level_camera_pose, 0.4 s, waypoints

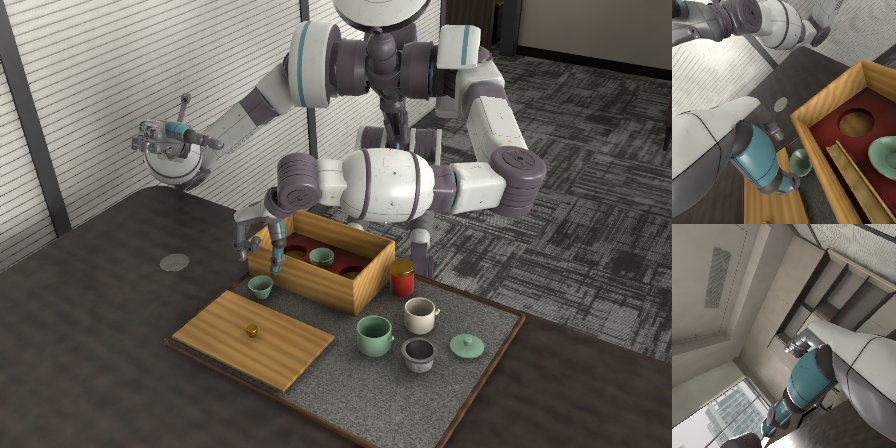R -319 611 1224, 72 -14 -68, -67 -41 -62, 119, tips 21 -14 152, 30 130 154, 6 130 155. L -200 878 1191, -9 99 -12, 83 1 -55, 44, tips 22 -14 153, 22 -102 154, 9 -54 92. Camera 1760, -2 55 83, 100 4 0
R420653556572486432433459438119t500500500i500500500m500500500 L450720548491599488583501445044t500500500i500500500m500500500

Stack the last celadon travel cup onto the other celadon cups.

L450733547491599488584501445044m499500500
